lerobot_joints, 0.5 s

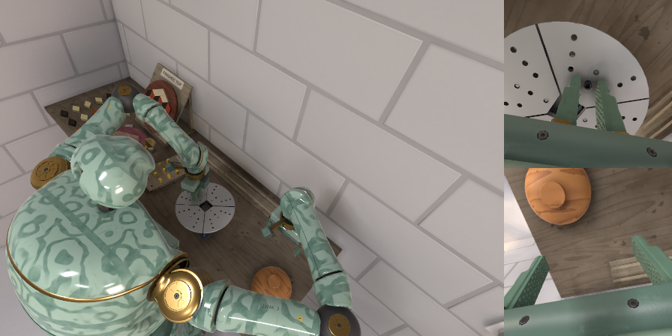R joints 130 71 -110 124 138 -111 94, 409 -320 192, 0 0 -100, 13 99 0, 99. L joints 117 19 -107 116 125 -87 43, 395 36 126, 0 0 -100, 97 23 0, 19. Torso joints 259. Base. Camera -29 -420 992, 58 33 -75, 59 -80 10
{"right_j1.pos": 129.9, "right_j2.pos": 70.6, "right_j3.pos": -110.4, "right_j4.pos": 123.6, "right_j5.pos": 137.5, "right_j6.pos": -110.6, "right_j7.pos": 94.4, "right_grip.pos": 90, "left_j1.pos": 117.2, "left_j2.pos": 18.6, "left_j3.pos": -106.8, "left_j4.pos": 115.8, "left_j5.pos": 124.5, "left_j6.pos": -87.1, "left_j7.pos": 42.6, "left_grip.pos": 17, "t1.pos": 259.0, "forward.pos": 0.0, "left.pos": 0.0, "turn_left.pos": 0.0}

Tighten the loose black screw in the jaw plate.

{"right_j1.pos": 129.9, "right_j2.pos": 70.7, "right_j3.pos": -110.3, "right_j4.pos": 123.6, "right_j5.pos": 137.5, "right_j6.pos": -110.6, "right_j7.pos": 94.4, "right_grip.pos": 90, "left_j1.pos": 127.6, "left_j2.pos": 14.6, "left_j3.pos": -117.3, "left_j4.pos": 115.8, "left_j5.pos": 127.2, "left_j6.pos": -73.3, "left_j7.pos": 97.1, "left_grip.pos": 17, "t1.pos": 259.0, "forward.pos": 0.0, "left.pos": 0.0, "turn_left.pos": 0.0}
